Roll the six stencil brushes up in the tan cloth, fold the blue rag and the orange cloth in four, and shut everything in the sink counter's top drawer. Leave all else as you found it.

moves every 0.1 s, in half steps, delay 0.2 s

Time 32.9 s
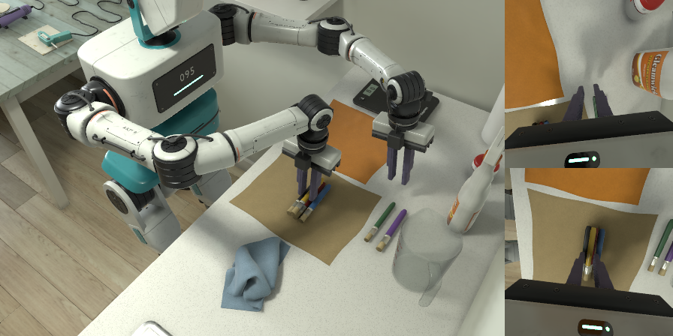C547 R524726433501600500579499439021e455659401 L580721439512599490577484439024e544665515

R496470480 L492500488501502501500
R493474469500500500503 L492500488
R488478454 L492500485
R487480441501500501505 L488502481
R483480433 L483504471
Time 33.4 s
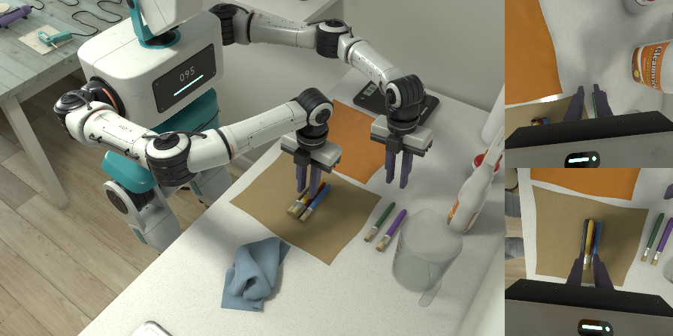C547 R522718428501600500579499439021e453656399 L579721436511599491577485438024e543665512

R483480430 L479508464501500501500
R485482431 L476508458
R486484433499500499505 L474510454
R488486434 L474510454
R489490438500500497500 L476510456
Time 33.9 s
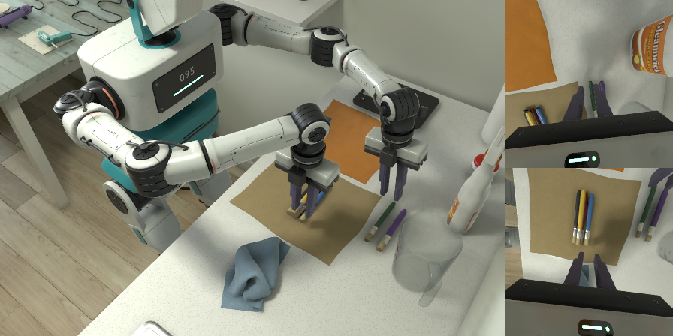C547 R518713409501600501579500439031e446654392 L573722427511599491577486438024e539665503

R495494444503500494500 L480510463
R499498448504500493504 L485512472
R500502450504500493500 L491512481
R501502452504500490500 L494512486
R503502453504500490500 L495514490
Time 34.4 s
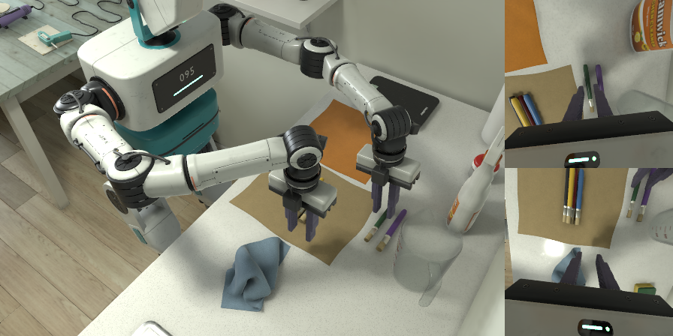C547 R516711393505600503579497439035e439654386 L567725417511599491577486438024e532665492

R501502452505502491504 L497514494
R501502452504502490500 L500514497
R501504455504500490500 L500514497
R501502463504500493500 L501512499
R502500474501500496500 L501508499
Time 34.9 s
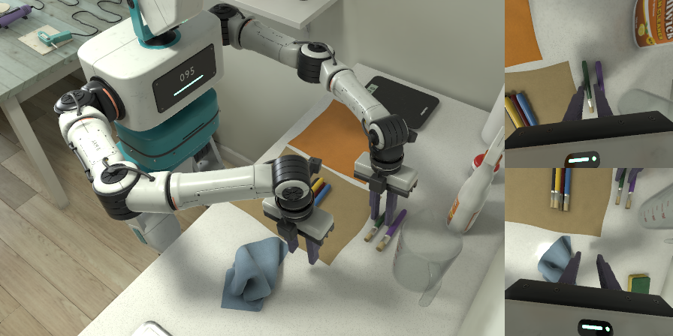C547 R516712380515599507578493438039e433657382 L567729415511599491577486438024e530667490

R501500487500500497500 L500504500
hold
hold
R500500500
L500500500500500500476
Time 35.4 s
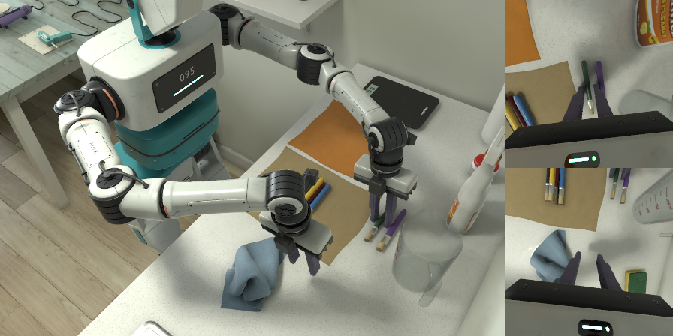C547 R516712375518598509578491438039e431658380 L567731415511599491577486438024e529668490

L500502500
hold
L499502501
hold
hold
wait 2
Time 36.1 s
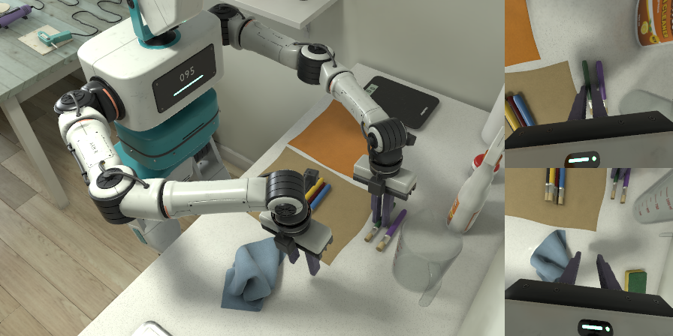C547 R516712375518598508578491438039e431658380 L567731415511599491577486438012e530668490

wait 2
L500492500
L499482501
L496470502
L492464503
L479466511501500501500
L465474517503500503500
L450482522503500506500
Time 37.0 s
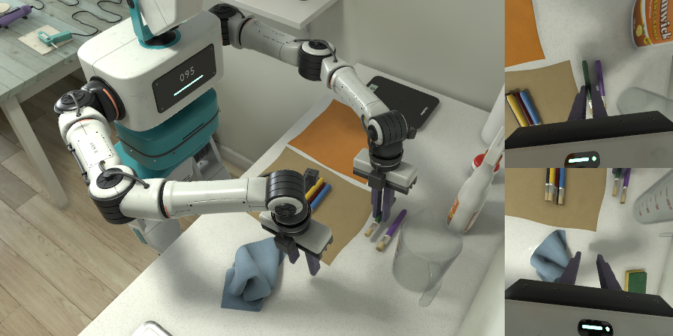C547 R516712375518598508578491438039e431658380 L566725415511599491577486438012e531665491

L434488526505498507500
L425490531506498508500
L422492531506498508500
L423494530506498508500
L423494530506498508500
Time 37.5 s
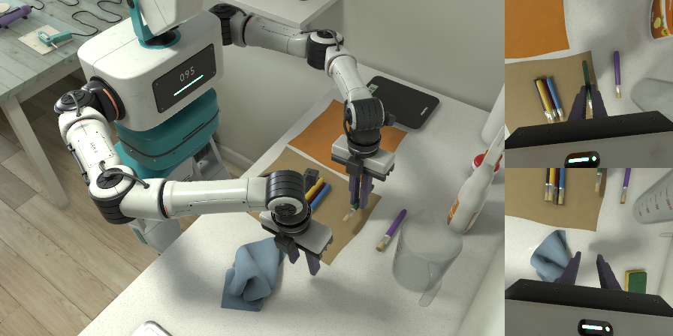C547 R516712375518598508578491438039e431658380 L551720422507600494578491438012e537664500

L432498527506500508500
L443502523505500507500
L458510516503498506500
L475516509
L486520506501500501500
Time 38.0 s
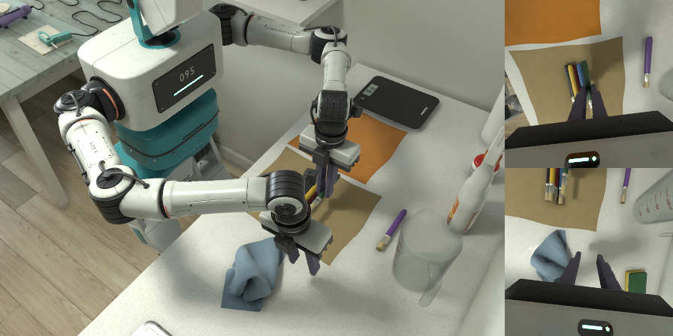C547 R516712375518598508578491438039e431658380 L532719429502600498579498439012e539665504

L492522503
L493518502
L494512500
L497506500
hold
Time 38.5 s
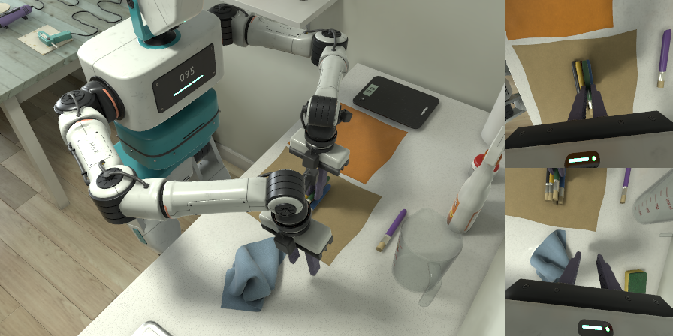C547 R516712375518598508578491438039e431658380 L527724431500600499580499439012e540667505

hold
L500500500500500500510
L500500500500500500508
hold
hold
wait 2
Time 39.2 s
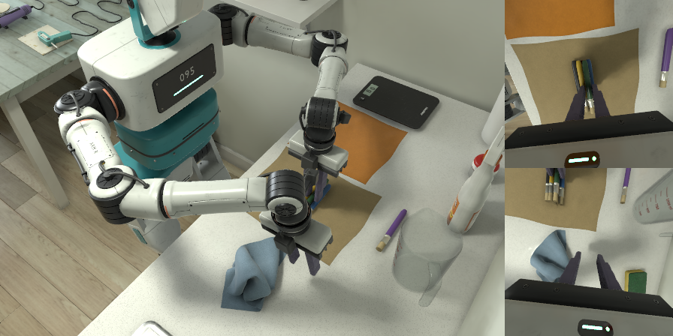C547 R516712375518598508578491438039e431658380 L527725431500600499580499439021e540668505

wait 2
L504490498
L510480495499500499505
L525478488497500497500
L543480483494500495506
L561490475490500493500
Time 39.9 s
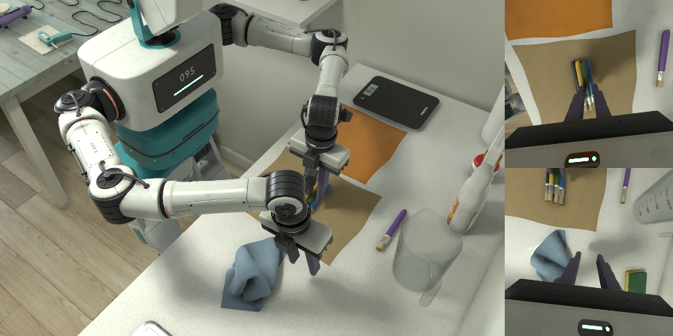C547 R516712375518598508578491438039e431658380 L528722431501600499580499439020e540667505

L575500469488500492500
L582504467488500489500
L584504466487500488500
L582504464485500489500
L581506466487500491503
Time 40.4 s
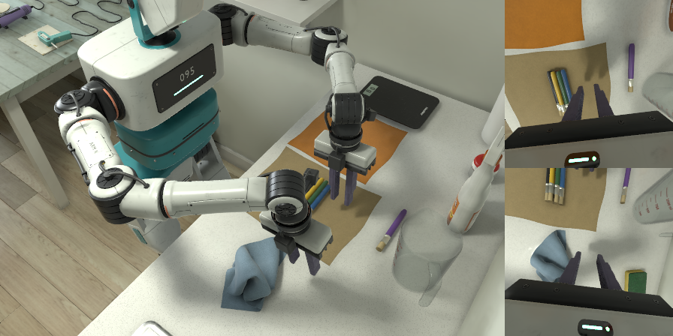C547 R517712375518598508578491438039e431658380 L545720423507599490579489440026e539665504

L574508468490500490500
L564512469491500492500
L549516474493500493500
L536518479
L523520481
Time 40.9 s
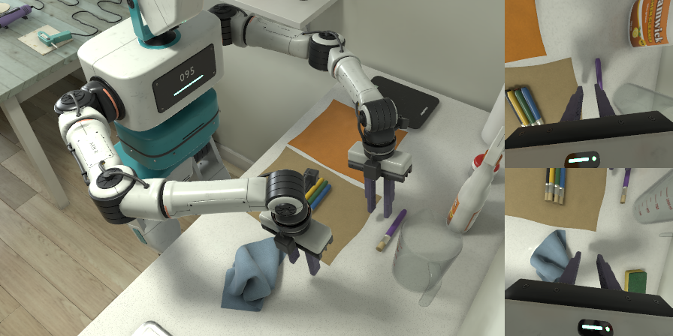C547 R516712375518598508578491438039e431658380 L566722415515597480578476442029e537666500

L518522484
L512520490
L508518494
L504512496
L503508497
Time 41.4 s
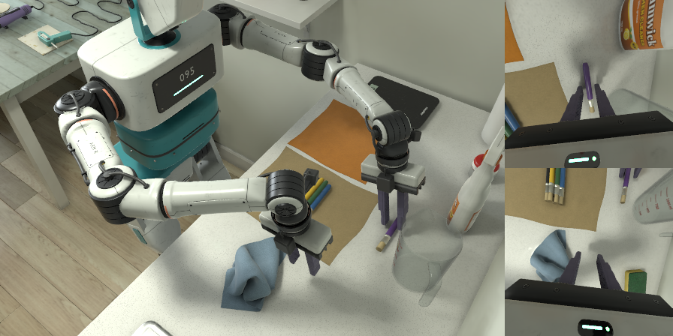C547 R516712375518598508578491438039e431658380 L573728410516596479577475442029e532668493

hold
L500502500
hold
hold
L499502501500500500471
hold
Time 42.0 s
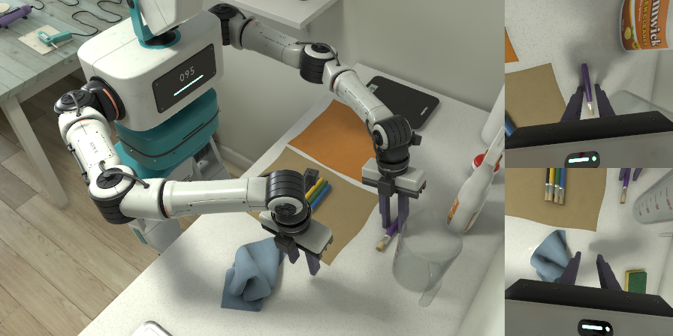C547 R516712375518598508578491438039e431658380 L574730410517596479577474442029e532669492

L499504501
L499506501
hold
L500502500
hold
